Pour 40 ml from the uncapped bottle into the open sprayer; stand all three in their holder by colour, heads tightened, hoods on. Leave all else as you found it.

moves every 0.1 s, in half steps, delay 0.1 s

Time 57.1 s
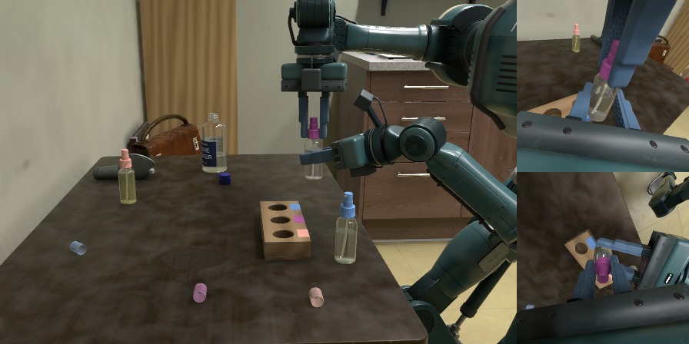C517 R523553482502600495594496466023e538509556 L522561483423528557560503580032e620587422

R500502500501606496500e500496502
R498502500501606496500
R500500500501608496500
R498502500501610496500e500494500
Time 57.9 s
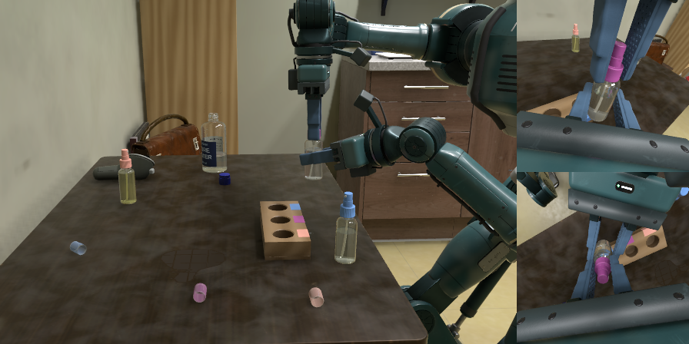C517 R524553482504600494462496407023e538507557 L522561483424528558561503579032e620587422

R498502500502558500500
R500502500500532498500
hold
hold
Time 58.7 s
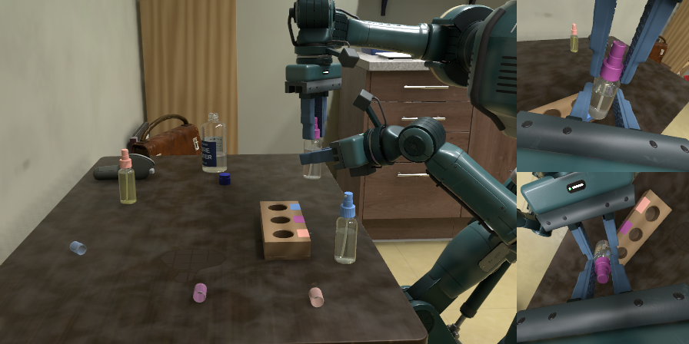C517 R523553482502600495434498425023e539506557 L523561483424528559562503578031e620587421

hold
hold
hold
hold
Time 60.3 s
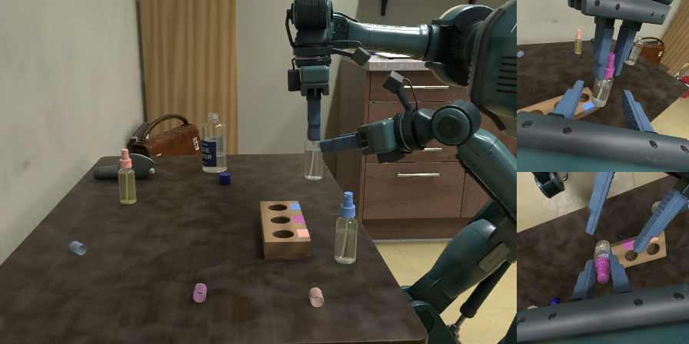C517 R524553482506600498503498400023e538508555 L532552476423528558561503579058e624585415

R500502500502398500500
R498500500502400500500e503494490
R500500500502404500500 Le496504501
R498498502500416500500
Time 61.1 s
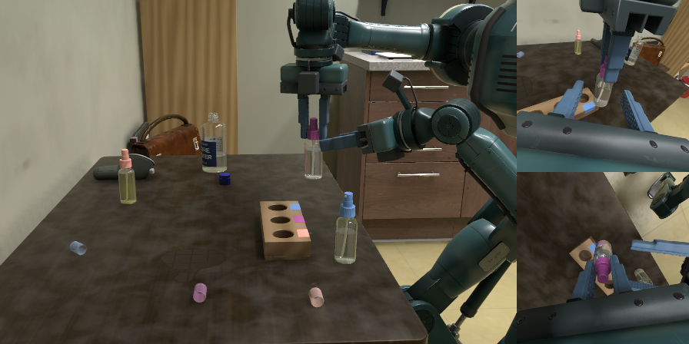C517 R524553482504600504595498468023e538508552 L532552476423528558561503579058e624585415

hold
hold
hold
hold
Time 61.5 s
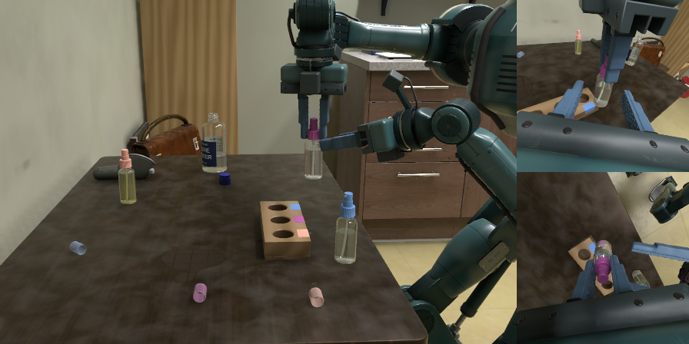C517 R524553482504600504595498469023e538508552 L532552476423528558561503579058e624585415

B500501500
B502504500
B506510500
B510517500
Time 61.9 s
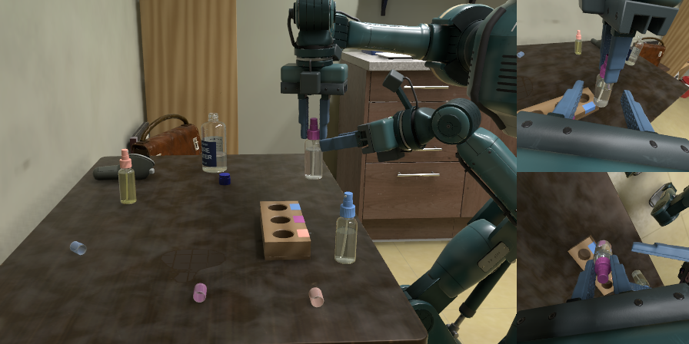C517 R524553482504600504595498469023e538508552 L532552475423528558561503579058e624585415

B514524500
B517529500
B520533500
B521535500
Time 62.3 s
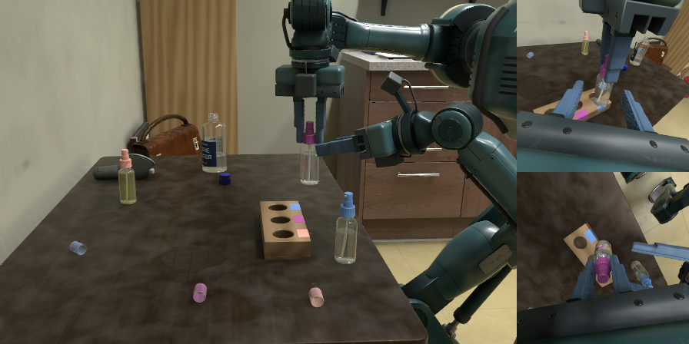C517 R520553472504600504595498469023e535508542 L529552465423528558561503579058e621585405

B521535500
B520534500
B518531500
B516527500
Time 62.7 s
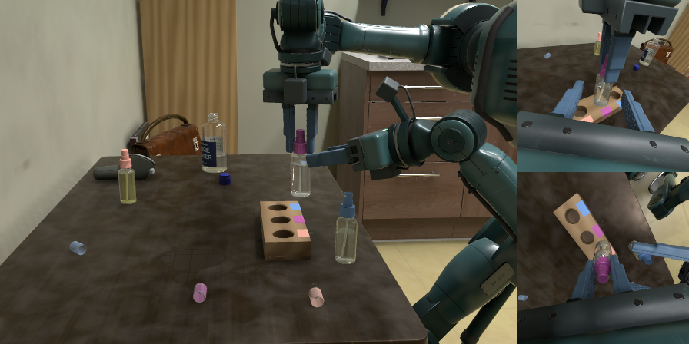C517 R515553456504600504595498469023e530508526 L523552449423528558561503579058e615585389

B513521500
L500500500 B509515500
B504508500
hold
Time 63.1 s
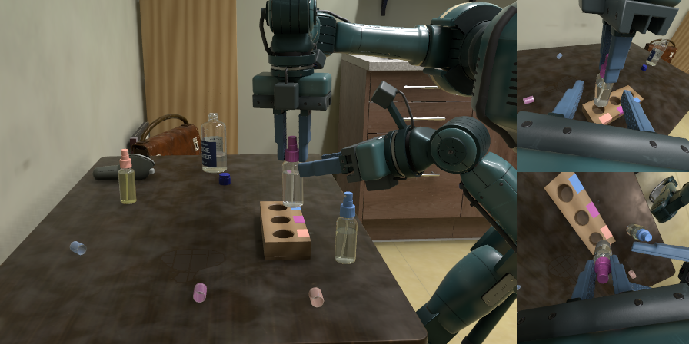C517 R511553445504600504595498469023e526508515 L520552439423528558561503579058e612585378

hold
hold
hold
hold
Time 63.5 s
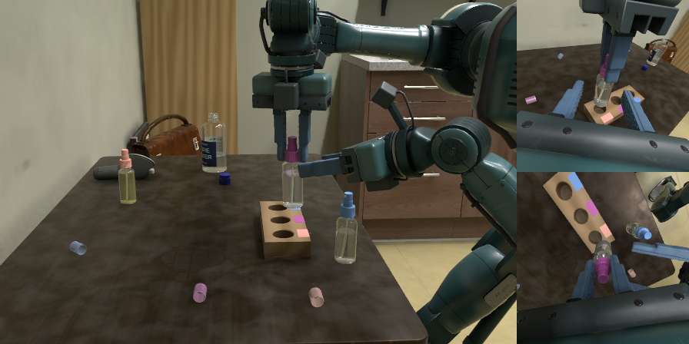C517 R511553445504600504595498469023e526508515 L520552438423528558561503579058e612585378

hold
hold
hold
hold
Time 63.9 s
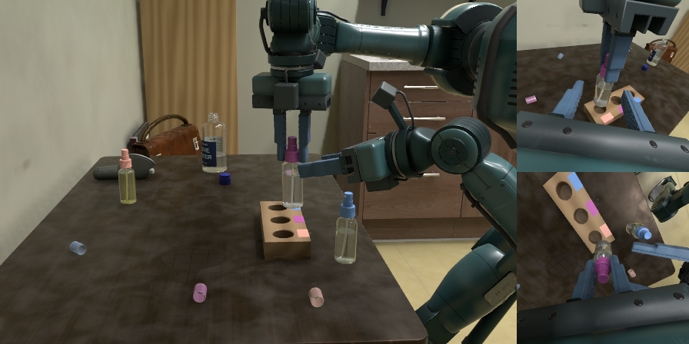C517 R511553445504600504595498469023e526508515 L520552438423528558561503579058e612585378

hold
hold
hold
hold
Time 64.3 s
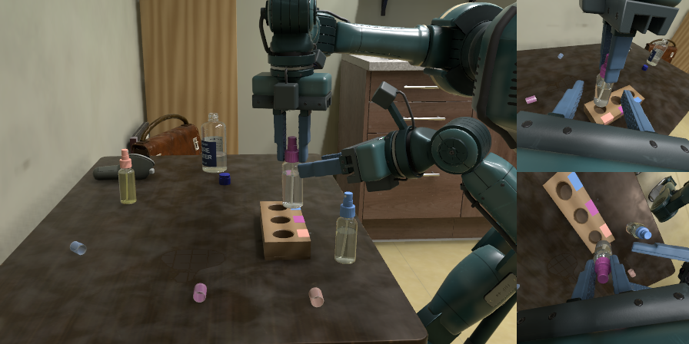C517 R511553445504600504595498469023e526508515 L520552438423528558561503579058e612585378

hold
hold
hold
hold
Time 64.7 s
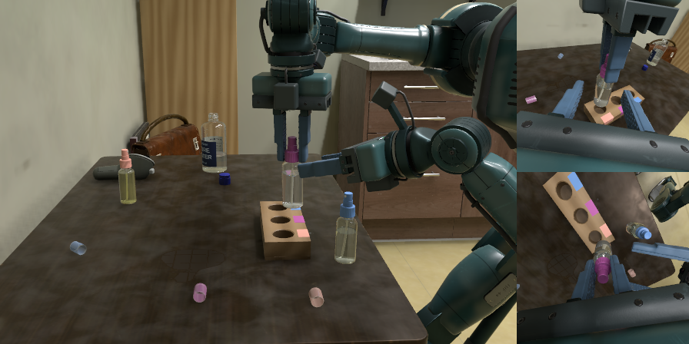C517 R511553445504600504595498469023e526508515 L520552438423528558561503579058e612585378

hold
hold
hold
hold
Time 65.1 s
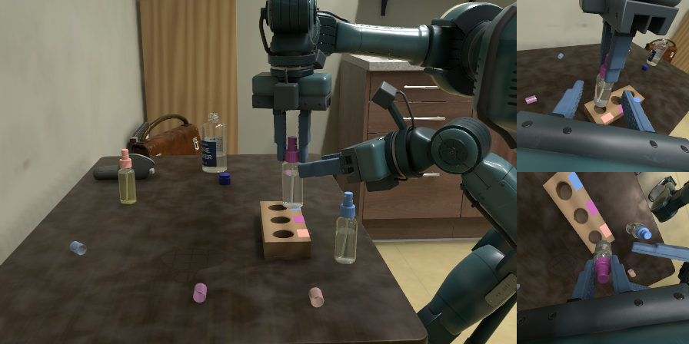C517 R511553445504600504595498469023e526508515 L520552438423528558561503579058e612585378

hold
hold
hold
R499494510500488500500
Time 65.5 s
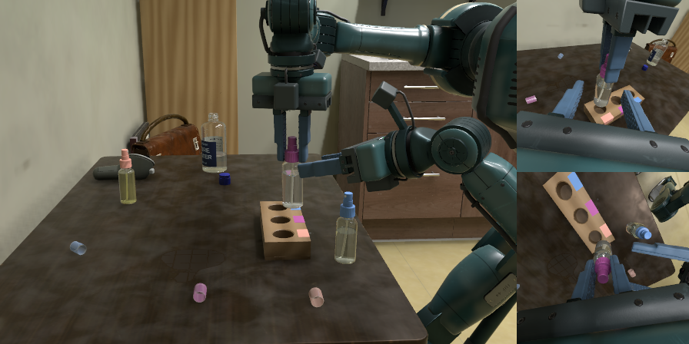C517 R511553445504600504595498469023e526508515 L520552438423528558561503579058e612585378

R498488525498474500500
R496494545496454501500
R496508559494438501500
R497530563494432501500
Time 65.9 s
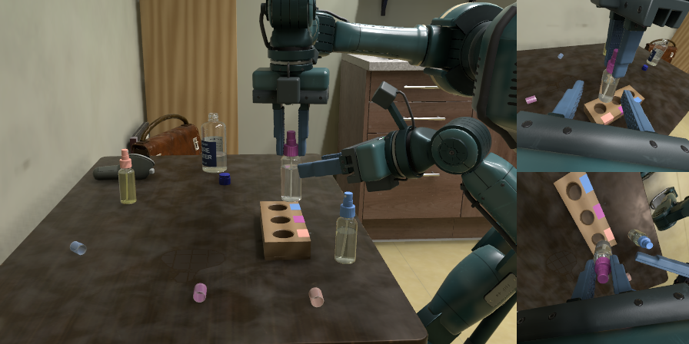C517 R511552450503600503599498486023e526508520 L520552438423528558561503579058e612585378

R496546557496436503500
R498548543498452500500
R500536526498472500500e504516528
R500520512500488500500e504506516
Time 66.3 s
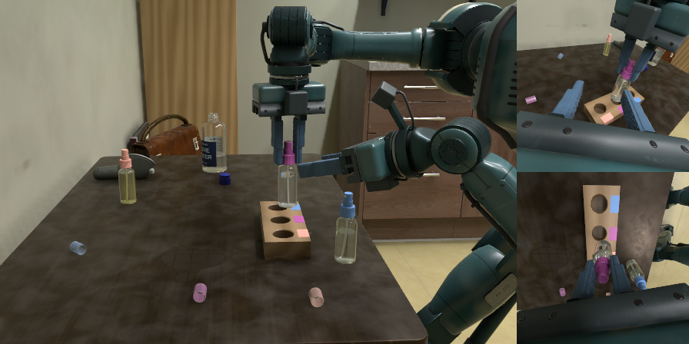C517 R510560462501600500595499532023e528515535 L520552438423528558561503579058e612585378

Re500500502
hold
hold
hold
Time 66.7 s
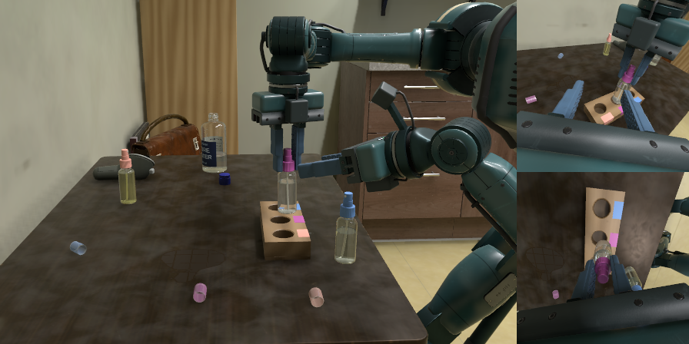C517 R510562463501600500594499535023e528515535 L520552438423528558561503579058e612585378

hold
hold
hold
hold
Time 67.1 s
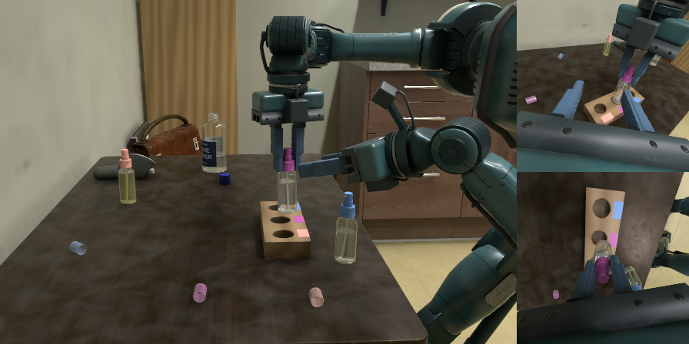C517 R510562463501600500594499534023e528515535 L520552438423528558561503579058e612585378

hold
hold
hold
hold
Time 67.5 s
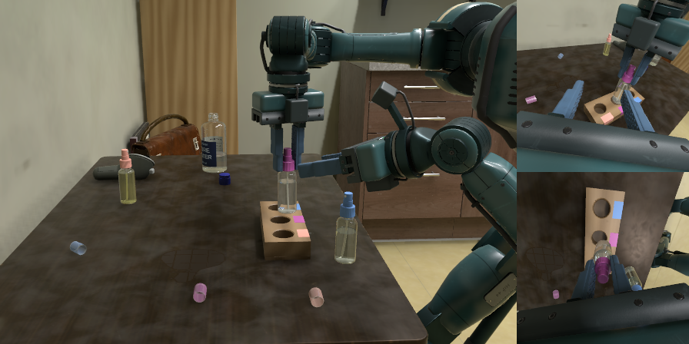C517 R510562463501600500594499534023e528515535 L520552438423528558561503579058e612585378

hold
hold
hold
hold
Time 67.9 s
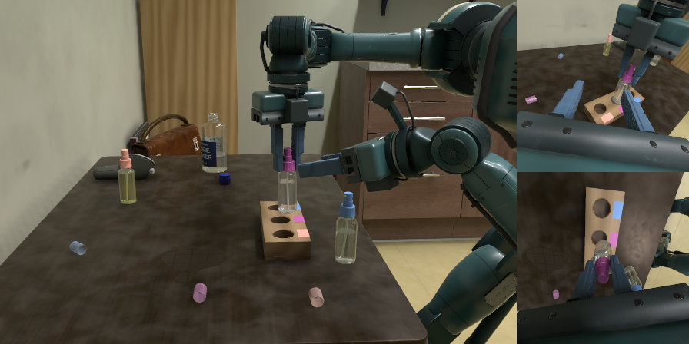C517 R510562463501600500594499534023e528515535 L520552438423528558561503579058e612585378

hold
hold
hold
hold
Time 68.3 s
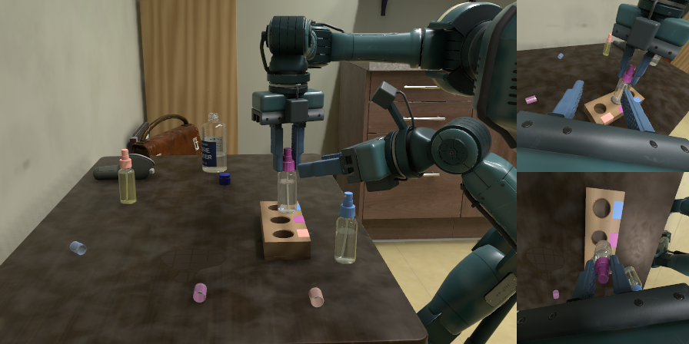C517 R510562463501600500594499534023e528515535 L520552438423528558561503579058e612585378

hold
R496502503
R495504507500500502500
R492508511
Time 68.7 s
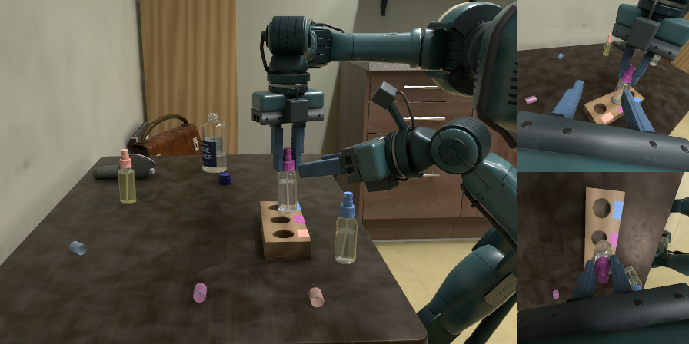C517 R510562463501600500594499534023e528515535 L520552438423528558561503579058e612585378

R492512511500500502500
R491518509500500502500
R493522507
R497526505
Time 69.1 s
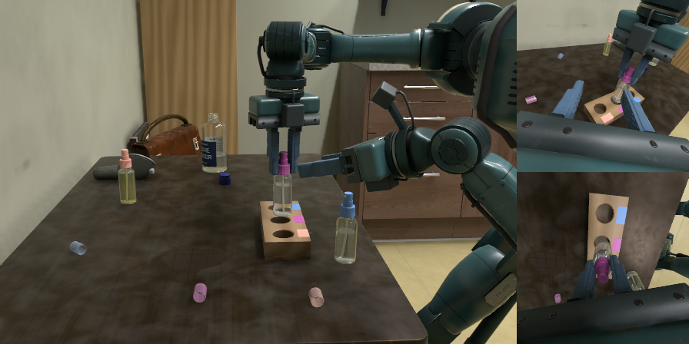C517 R508565465499600500594501534023e528516537 L520552438423528558561503579058e612585378

R498528502
R500530500
R500528500
R502522500
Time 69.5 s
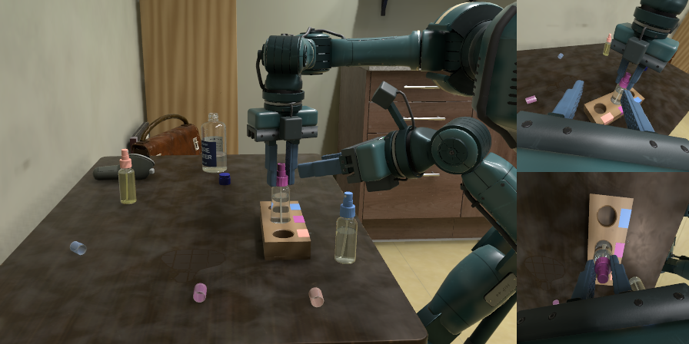C517 R508571466499600501594501534023e528519538 L520552438423528558561503579058e612585378

R500514500
hold
R500502500
hold
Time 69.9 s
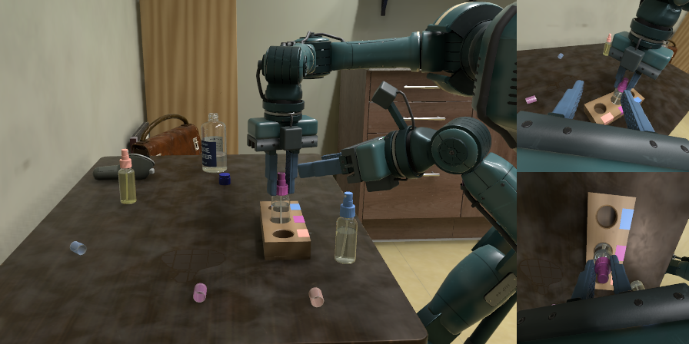C517 R508574466499600501594501534023e528520538 L520552438423528558561503579058e612585378

hold
hold
hold
hold
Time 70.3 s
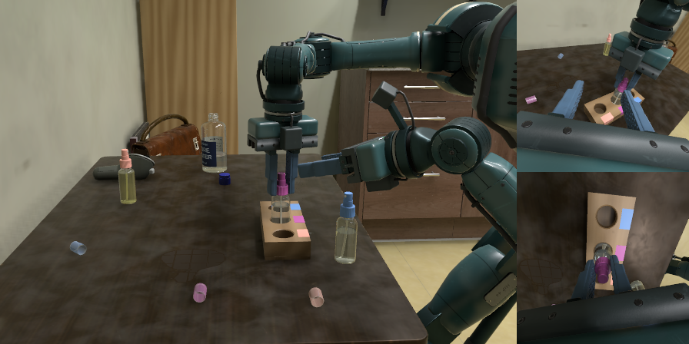C517 R508574466499600501594501534023e528520538 L520552438423528558561503579058e612585378

hold
hold
hold
hold
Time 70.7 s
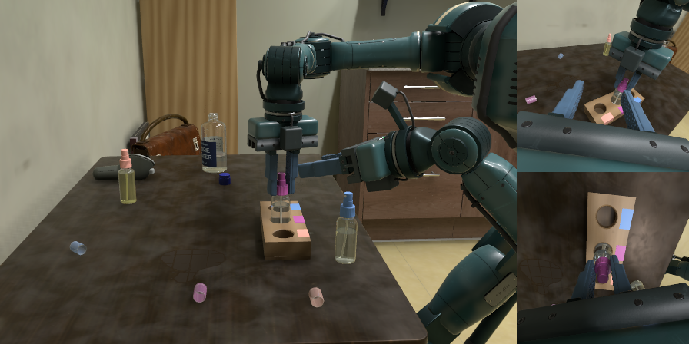C517 R508574466499600501594501534023e528520538 L520552438423528558561503579058e612585378

hold
hold
hold
hold
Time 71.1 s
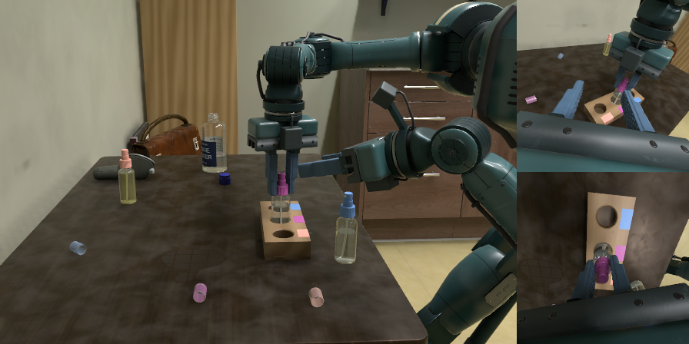C517 R508574466499600501594501534023e528520538 L520552438423528558561503579058e612585378

hold
hold
hold
hold
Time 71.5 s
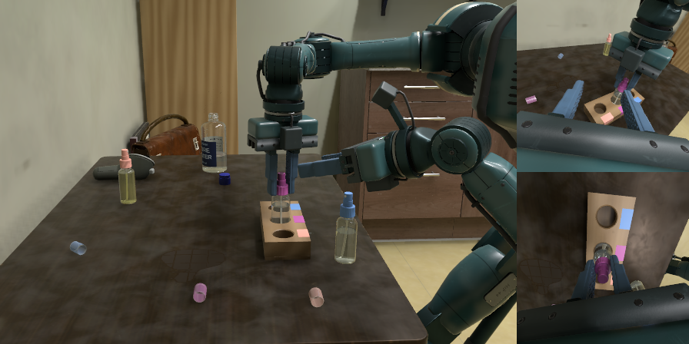C517 R508574466499600501594501534023e528520538 L520552438423528558561503579058e612585378

hold
hold
hold
hold
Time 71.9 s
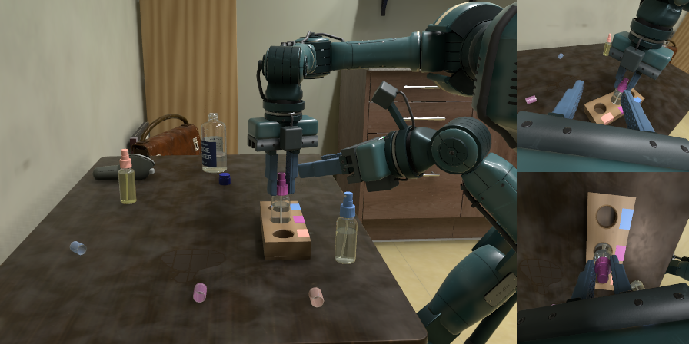C517 R508574466499600501594501534023e528520538 L520552438423528558561503579058e612585378

hold
hold
hold
hold
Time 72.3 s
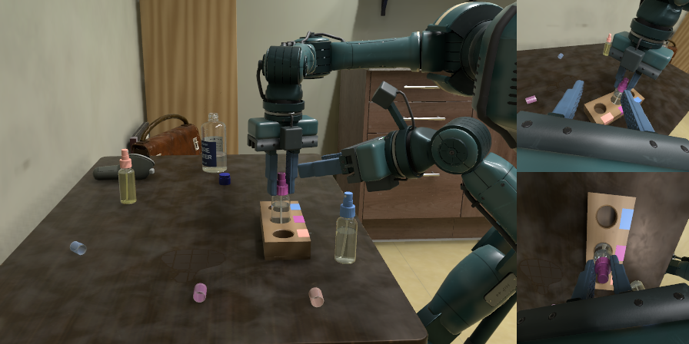C517 R508574466499600501594501534023e528520538 L520552438423528558561503579058e612585378

hold
hold
hold
hold
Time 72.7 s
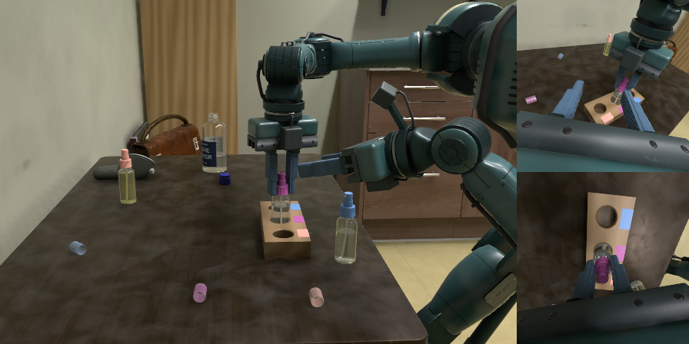C517 R508574466499600501594501534023e528520538 L520552438423528558561503579058e612585378

hold
hold
hold
hold
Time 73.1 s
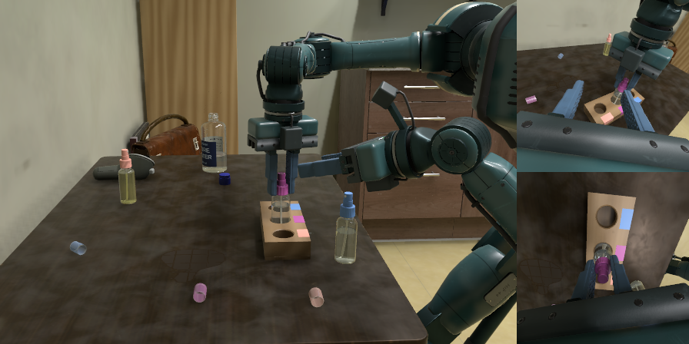C517 R508574466499600501594501534023e528520538 L520552438423528558561503579058e612585378

hold
hold
hold
hold
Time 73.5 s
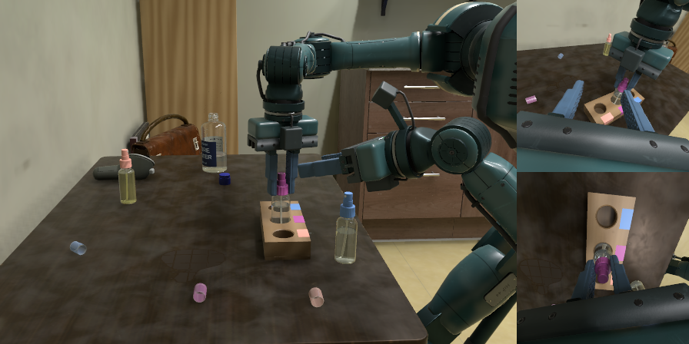C517 R508574466499600501594501534023e528520538 L520552438423528558561503579058e612585378

hold
R500502500500500500519
hold
hold
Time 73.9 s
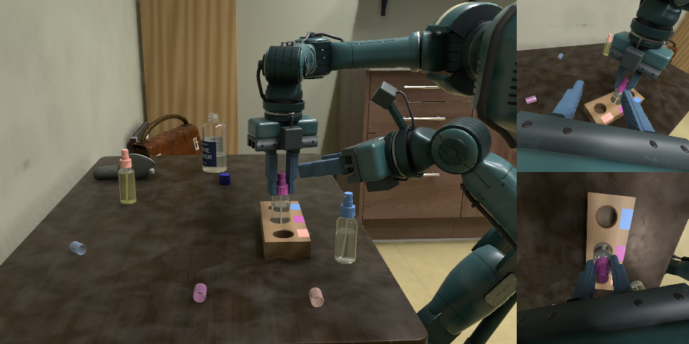C517 R508574466499600501594501534031e528520538 L520552438423528558561503579058e612585378

hold
hold
R500490500 L502500488500504500500
R500476500 L508500473500510500500
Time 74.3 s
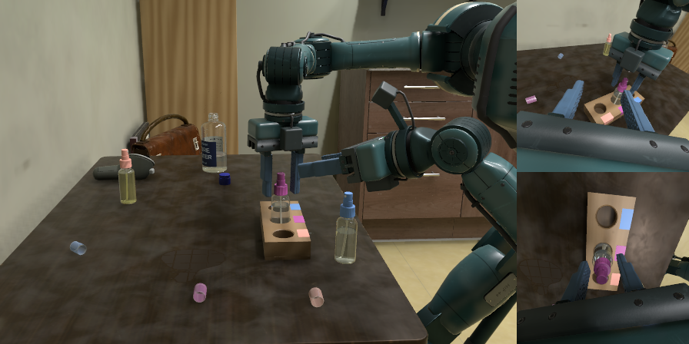C517 R508574466499600501594501534042e528520538 L520552438423528558561503579058e612585378

R505456495500494500500 L517502447500520500500
R512438488500484500508e497462492 L523502424500528500500
R529432474502468500500e495460479 L529500405500534500500e543444407
R545434461502450500500e493464465 L531498394500538500500e538450428
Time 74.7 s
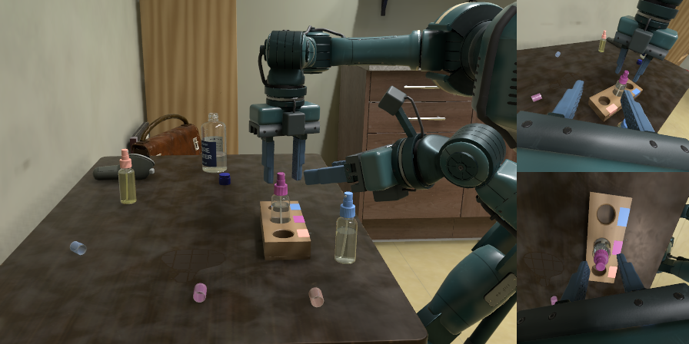C517 R509566465499600500592501539047e528516537 L523552428431528567570503571058e617579364

R565452444502430498500 L528498403502536500500
R577468432502414498500 L526498415502532500500
R578492428502410500500 L520498443502522500500
R575510433500416498500 L513498466500514500500
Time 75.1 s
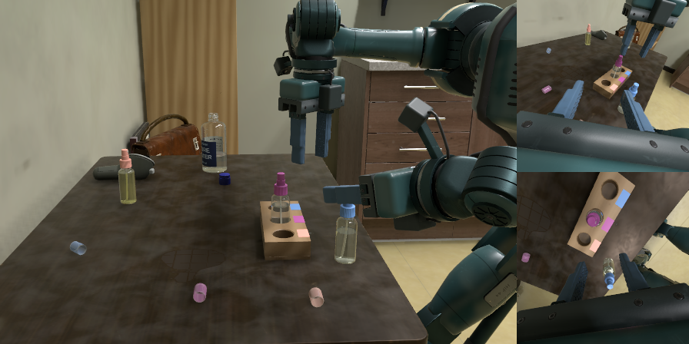C517 R523555452499600501558500582050e526511523 L529552406451528583586503550058e623569352

R559522449500434498500 L506500487
R540522466500456498500
R519514481500476500500 L500502500
R507506491
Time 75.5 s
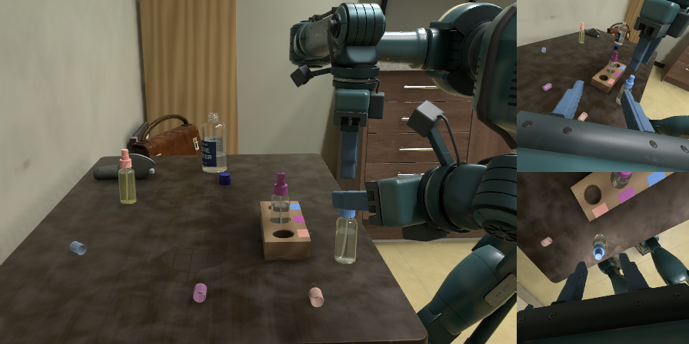C517 R534558442500600500519500598050e526513515 L530552403454528584588503547058e623569351

hold
hold
hold
hold
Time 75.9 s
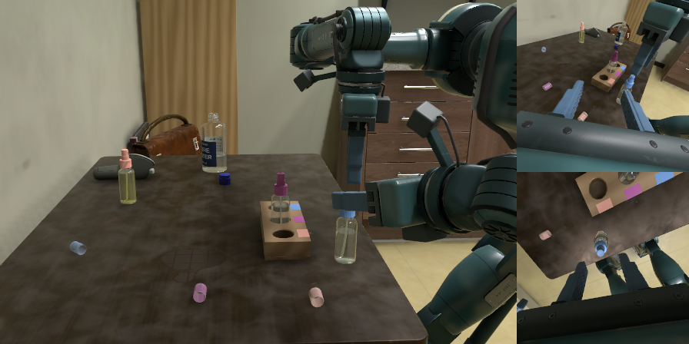C517 R535559441500600500517500599050e526513515 L530552403454528584588503547058e623569351

hold
hold
hold
hold
